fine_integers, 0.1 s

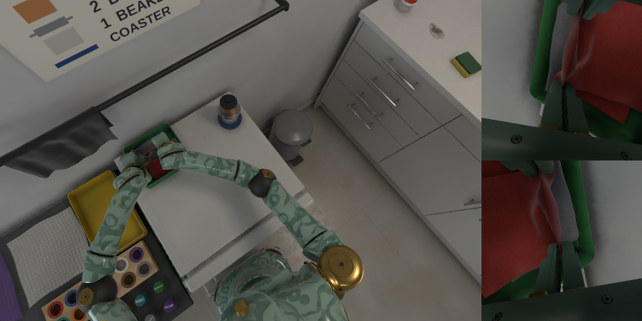R 751 -37 920, 63 6 -77, 77 -1 63, 5. L 750 55 922, 63 -17 -76, -77 1 -64, 3. Base. Camera 307 -72 1795, 25 -18 -95, -58 -82 0
75142,-3704,91980,18305,18538,7144,488,74984,5526,92208,-17990,19349,-8357,284,0,0,0

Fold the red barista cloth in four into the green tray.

76582,-3646,90798,18288,18537,7166,686,76537,5440,91139,-18052,19189,-8230,0,-1,14,0
